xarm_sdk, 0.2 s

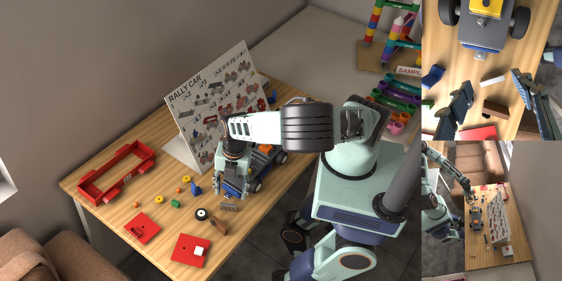R 338 69 84, 0 -1 -100, -100 -5 0, 68. Base. Camera 192 845 1138, 18 -66 -73, -96 -28 1
arm.set_servo_cartesian([337.7, 68.6, 83.8, 179.9, -0.4, -87.1])
arm.set_gripper_position(420)
base.move(0.0, 0.0, 0.0)

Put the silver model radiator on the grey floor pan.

arm.set_servo_cartesian([339.7, 82.1, 71.7, 180.1, 0.0, -83.8])
